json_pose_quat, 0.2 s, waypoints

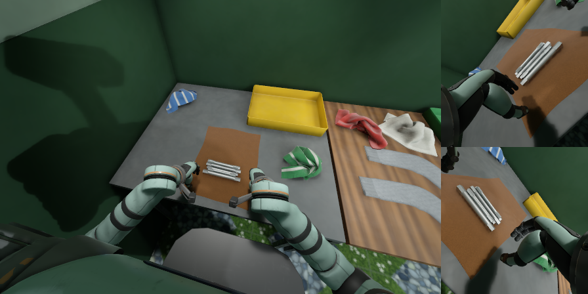R 348 -21 860, 3 0 -100, 99 14 2, 40, tips 12 13 104, 18 66 105, 4 66 105. L 331 191 840, 0 -1 -100, -100 8 0, 39, tips 13 -14 104, 17 -65 105, 3 -66 105. Base. Head 14 49. Camera 119 20 1381, 56 16 -81, 25 -97 -2
{"right": {"position": [0.348, -0.021, 0.860], "rotation": [0.010, 0.654, 0.756, 0.008], "gripper": 0.040, "thumb": [0.012, 0.013, 0.104], "index": [0.018, 0.066, 0.105], "middle": [0.004, 0.066, 0.105]}, "left": {"position": [0.331, 0.191, 0.840], "rotation": [0.002, 0.680, -0.733, 0.003], "gripper": 0.039, "thumb": [0.013, -0.014, 0.104], "index": [0.017, -0.065, 0.105], "middle": [0.003, -0.066, 0.105]}, "base": [0.000, 0.000, 0.000], "head": [0.250, 0.848]}

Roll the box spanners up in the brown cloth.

{"right": {"position": [0.327, 0.000, 0.841], "rotation": [0.003, 0.656, 0.755, 0.004]}, "left": {"position": [0.323, 0.195, 0.832], "rotation": [0.003, 0.676, -0.737, 0.000], "gripper": 0.040, "thumb": [0.013, -0.013, 0.104], "index": [0.017, -0.066, 0.105], "middle": [0.004, -0.066, 0.105]}, "head": [0.248, 0.848]}
